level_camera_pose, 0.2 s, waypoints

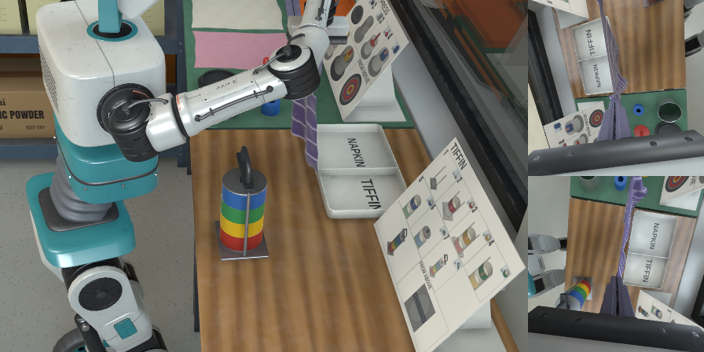R 170 903 1540, 1 100 3, 99 -1 10, 2. L 143 890 1771, 24 97 0, -97 24 -9, 2. Base. Camera 1222, 4 61 79, 100 -7 0
R542726635501600503599499510002 L536722693524597500403524491002 B500500500

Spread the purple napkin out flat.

R529726632499600500599501510000 L523721691517598502402517489000
